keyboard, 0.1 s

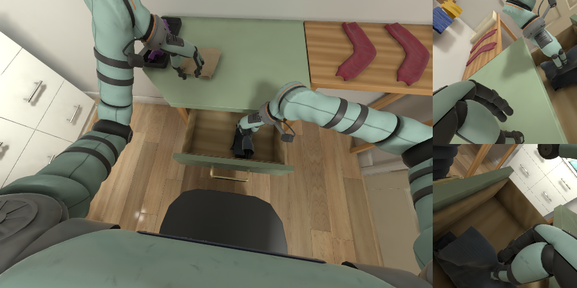R 92 484 212, 7 100 -1, -99 7 13, 0, tips 13 32 106, 18 45 106, 3 44 106. L -89 327 332, 0 100 0, -96 0 -28, 24, tips 13 -21 105, 18 -57 105, 4 -58 105. Base. Camera 1202, -4 94 33, 100 4 0

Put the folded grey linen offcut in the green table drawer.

R> d4 f4 x1 L> x1
